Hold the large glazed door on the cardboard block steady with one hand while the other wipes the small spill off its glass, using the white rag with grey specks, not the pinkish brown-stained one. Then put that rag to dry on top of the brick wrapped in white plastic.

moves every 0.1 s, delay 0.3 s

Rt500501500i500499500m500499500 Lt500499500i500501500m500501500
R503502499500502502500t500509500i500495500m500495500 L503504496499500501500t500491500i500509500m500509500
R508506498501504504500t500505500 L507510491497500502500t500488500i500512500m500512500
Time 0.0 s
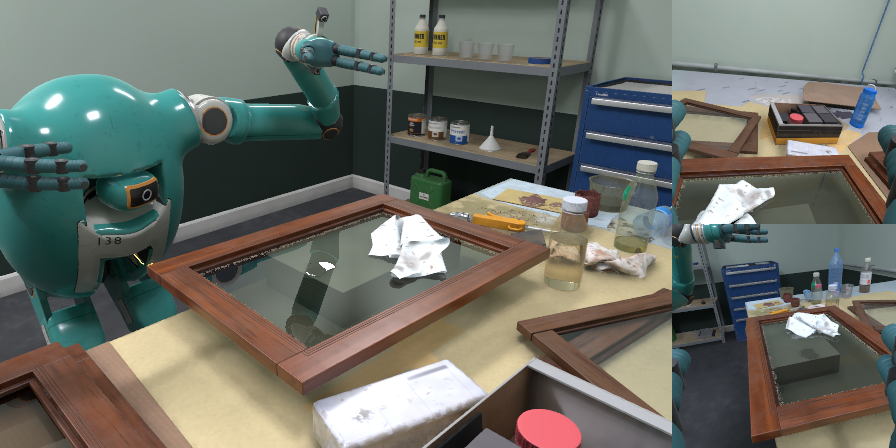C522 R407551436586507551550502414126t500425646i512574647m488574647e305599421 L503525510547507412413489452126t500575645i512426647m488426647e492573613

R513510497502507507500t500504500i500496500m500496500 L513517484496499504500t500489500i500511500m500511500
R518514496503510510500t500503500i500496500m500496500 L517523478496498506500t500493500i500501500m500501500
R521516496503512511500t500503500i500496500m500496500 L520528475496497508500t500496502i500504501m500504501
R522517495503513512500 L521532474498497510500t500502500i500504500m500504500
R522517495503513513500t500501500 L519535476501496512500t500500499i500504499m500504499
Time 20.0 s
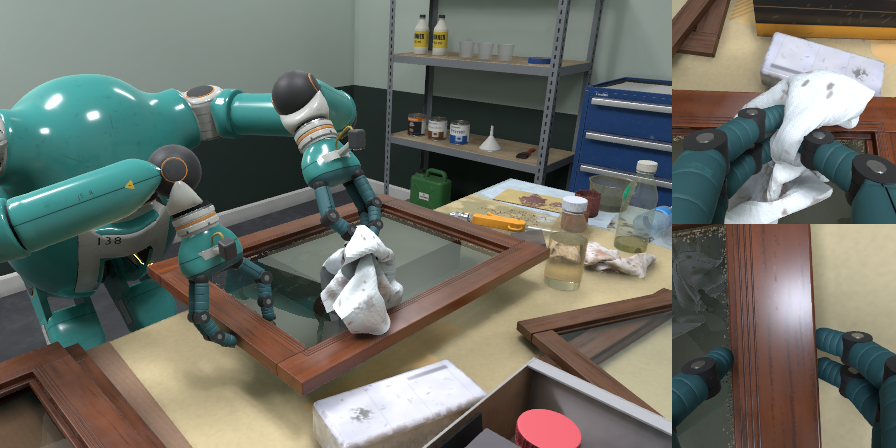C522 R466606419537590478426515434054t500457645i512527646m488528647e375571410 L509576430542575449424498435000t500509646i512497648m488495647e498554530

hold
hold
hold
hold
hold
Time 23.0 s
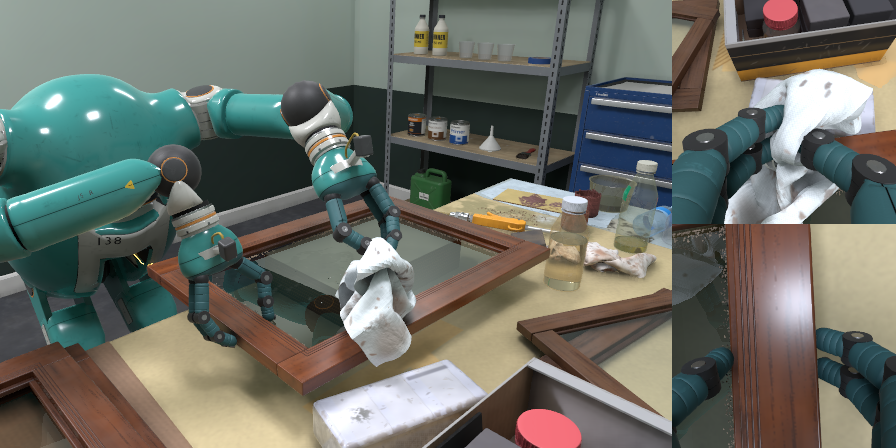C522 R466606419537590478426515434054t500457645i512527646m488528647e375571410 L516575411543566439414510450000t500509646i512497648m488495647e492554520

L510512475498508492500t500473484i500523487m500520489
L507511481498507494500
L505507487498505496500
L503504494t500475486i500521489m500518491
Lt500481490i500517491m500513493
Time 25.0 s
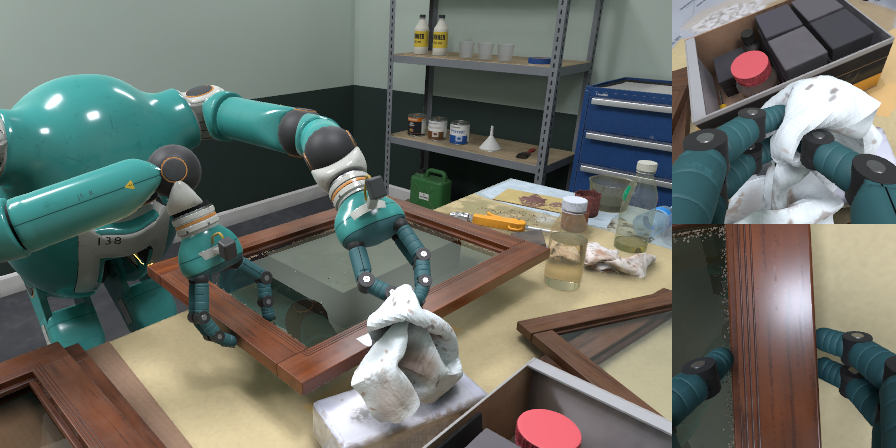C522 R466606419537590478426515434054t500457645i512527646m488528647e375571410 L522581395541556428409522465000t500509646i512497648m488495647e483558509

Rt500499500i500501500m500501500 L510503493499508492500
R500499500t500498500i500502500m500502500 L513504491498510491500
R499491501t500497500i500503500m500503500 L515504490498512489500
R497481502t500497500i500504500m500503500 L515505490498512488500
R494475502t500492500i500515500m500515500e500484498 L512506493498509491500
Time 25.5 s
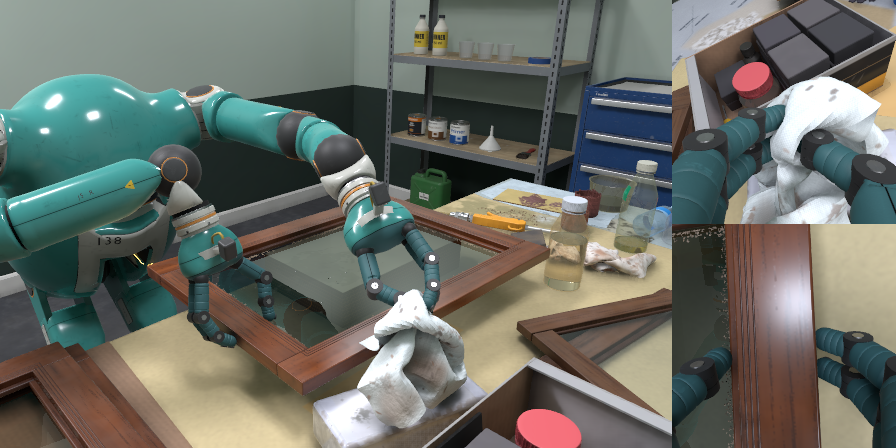C522 R466606419537590478426514434058t500454645i512529647m488530647e375571410 L526582392539550423409532475000t500509646i512497648m488495647e482559508

R491473502t500485501i500523500m500524500 L507511496499505495500
R485470501t500478501i500529500m500529500 L500516500501501500500
R479468500t500479501i500527500m500527500 L495521504502497505500
R475467499i500519500m500518500 L494522506502496506500
R475469499i500512500m500512500 L495521505502496506500
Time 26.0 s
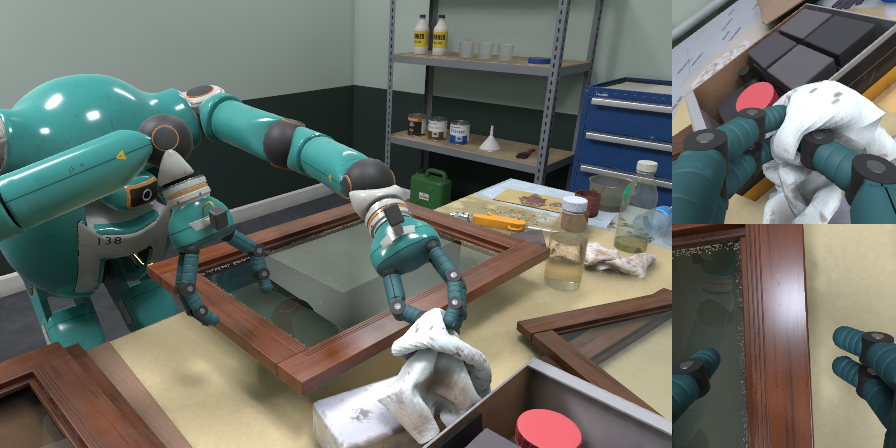C522 R461591420537590478426514434103t500435646i512555647m488556648e373564409 L530588389534545418410541486000t500509646i512497648m488495647e477563503

R480475499t500498499i500508499m500508499 L495520504502496507500
R486484499 L495520503502496507500
R493492500 L497518502502497505500
L497515501502498504500
L499509501501498503500
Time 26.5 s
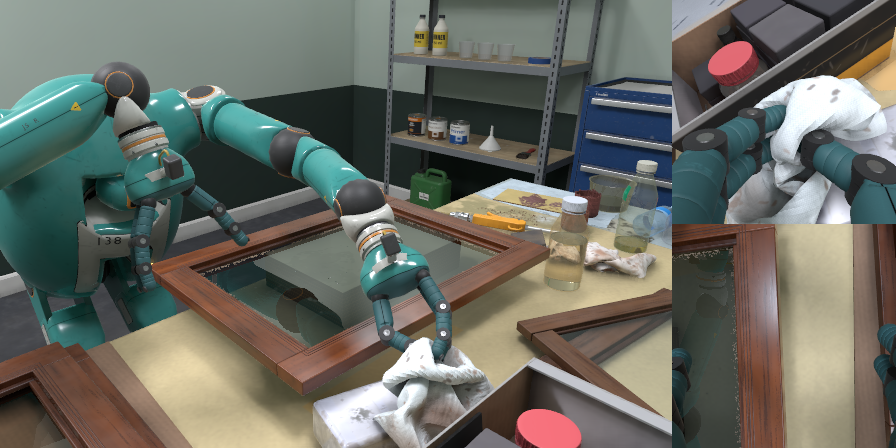C522 R450578419537590478426514434126t500426646i512573647m488573647e366557406 L528599391534552422407532480000t500509646i512497648m488495647e479567506

L500503501
hold
hold
hold
L495497501501499502500
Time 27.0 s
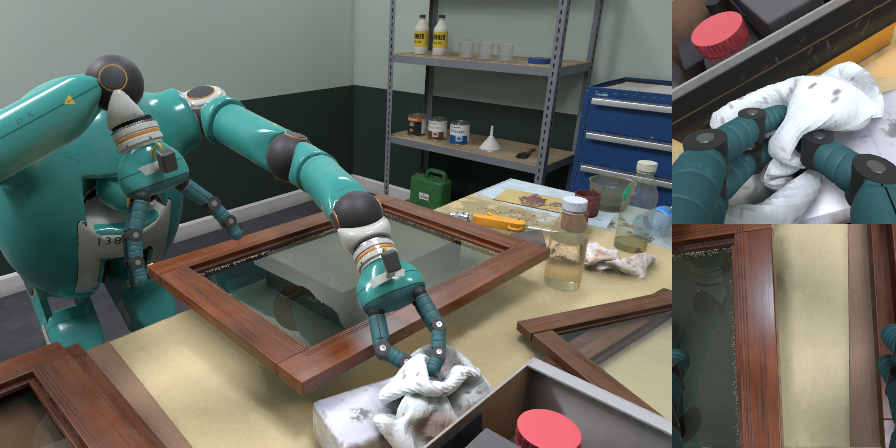C522 R450577419537590478426514434126t500425645i512573647m488574647e366557406 L527603392534554423406528478000t500509646i512497648m488495647e478568505

L491495503502497504500
L489496505502495506500
L489499505502494507500
L490502504502495506500
L492504503501496504500
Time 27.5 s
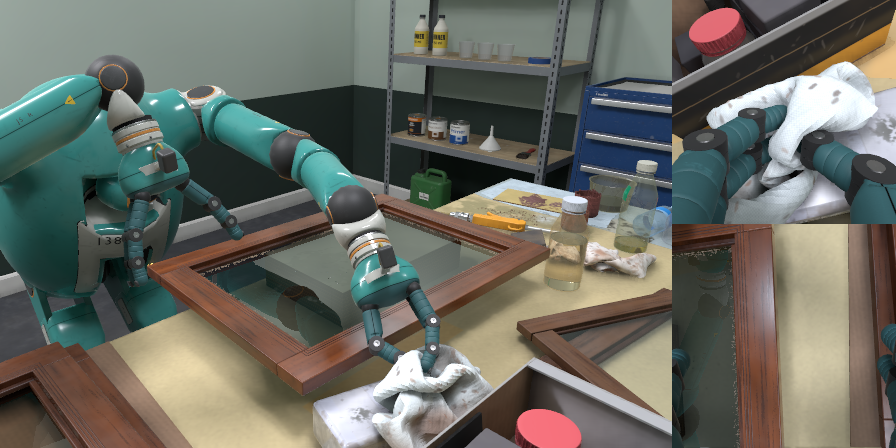C522 R450577419537590478426514434126t500425645i512573647m488574647e366557406 L523602393534559427406522474000t500509646i512497648m488495647e480567507

L496503502
L499501501
hold
hold
hold
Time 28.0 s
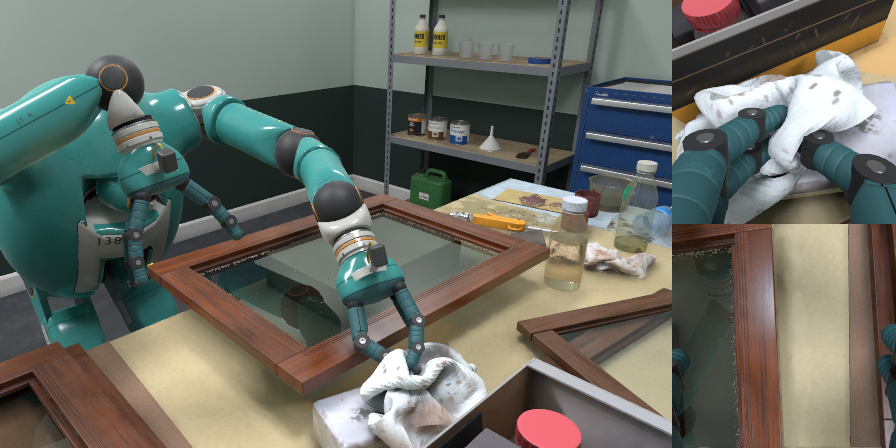C522 R450577419537590478426514434126t500425645i512573647m488574647e366557406 L521603394535561429406518470000t500509646i512497648m488495647e481567508

Lt500490495i500508496m500506497
Lt500505499i500492499m500491500
Lt500523500i500474500m500476501
Lt500527500i500469499m500471500
Lt500524500i500473500m500474500
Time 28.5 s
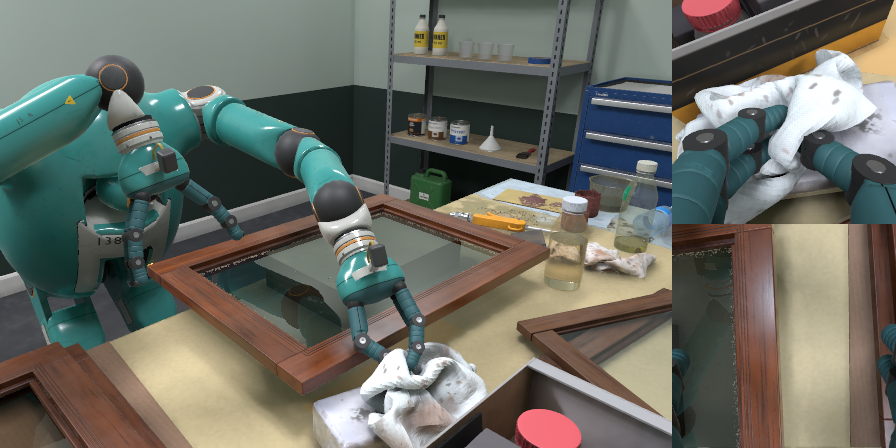C522 R450577419537590478426514434126t500425645i512573647m488574647e366557406 L521603394535561429406518470000t500509646i512496647m488494647e482567508

Li500484499m500485499
hold
Li500497500
hold
hold
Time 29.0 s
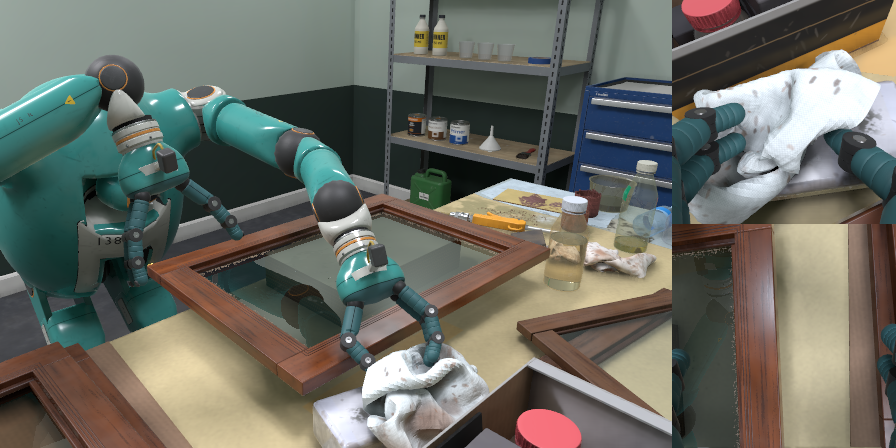C522 R450577419537590478426514434126t500425645i512573647m488574647e366557406 L521603394535561429406518470057t500538646i512464647m488464647e481567508

hold
hold
hold
hold
L498496503
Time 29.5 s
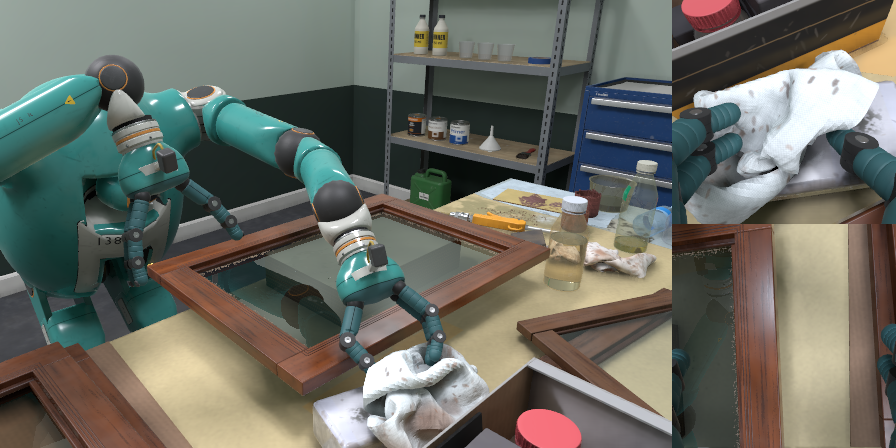C522 R450577419537590478426514434126t500425645i512573647m488574647e366557406 L521603394535561429406518470059t500538646i512463647m488463647e481567508

L495488509
L494482514
L493479516
L491477518501499501500
L489473520503498503500
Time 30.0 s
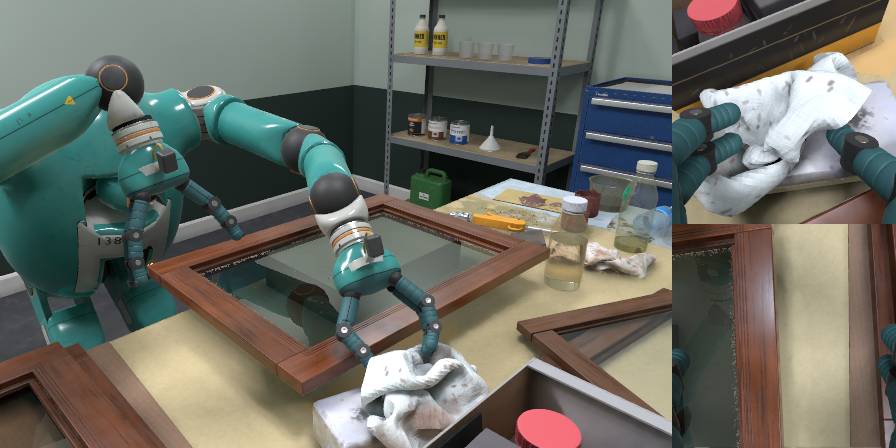C522 R450577419537590478426514434126t500425645i512573647m488574647e366557406 L519598398535561429406518470059t500538646i512463647m488463647e486565513

L487468523504497505500
L485462526505496506500
L484462527506495506500
L484464526506496506500
L487470521505497505500
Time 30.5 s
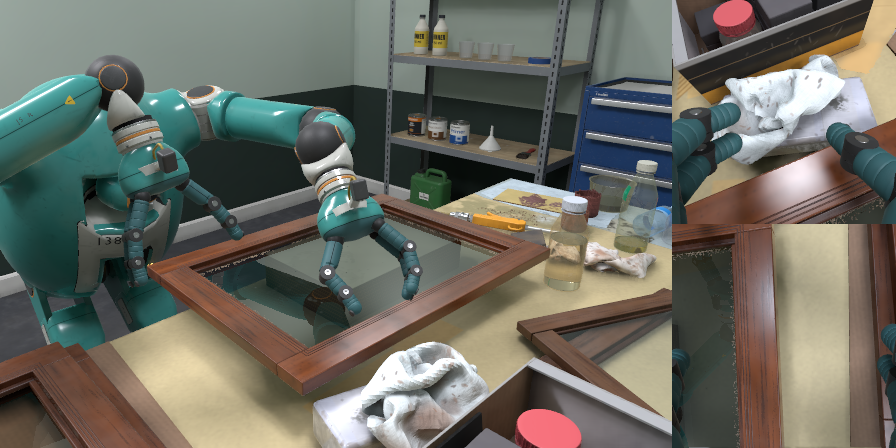C522 R450577419537590478426514434126t500425645i512573647m488574647e366557406 L512582410534567434407514466059t500538646i512463647m488463647e493556522

L491478515504497503500
L494488509503498502500
L498495503
hold
hold
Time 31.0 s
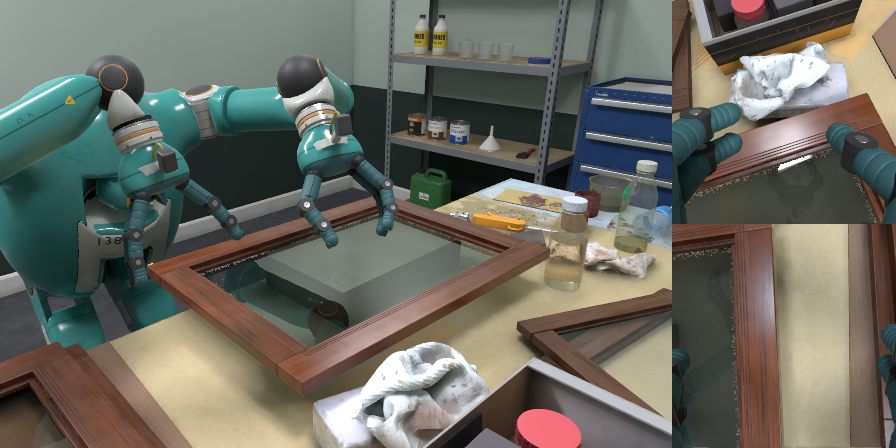C522 R450577419537590478426514434126t500425645i512573647m488574647e366557406 L506568420533574441408510461059t500538646i512463647m488463647e495547525

L500500500
hold
hold
hold
hold
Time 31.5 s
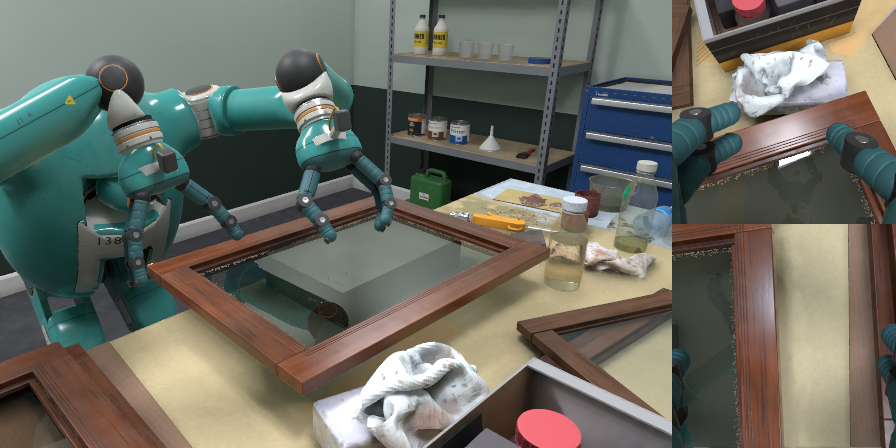C522 R450577419537590478426514434126t500425645i512573647m488574647e366557406 L506568421533574442408510461059t500538646i512463647m488463647e495547525

hold
hold
hold
hold
hold
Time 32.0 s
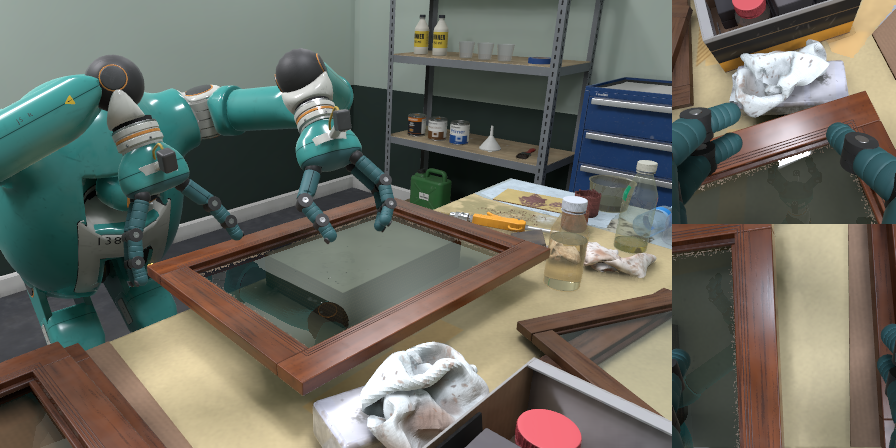C522 R450577419537590478426514434126t500425645i512573647m488574647e366557406 L506568421533574442408510461059t500538646i512463647m488463647e495547525

hold
hold
hold
hold
hold
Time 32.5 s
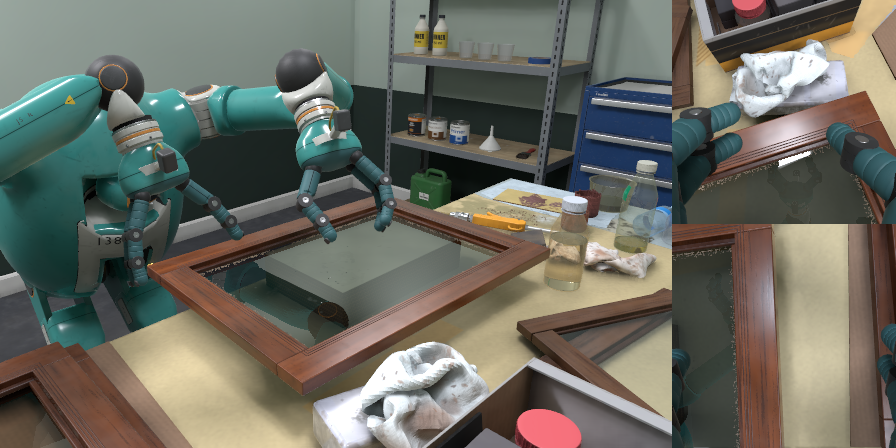C522 R450577419537590478426514434126t500425645i512573647m488574647e366557406 L506568421533574442408510461059t500538646i512463647m488463647e495547525

done
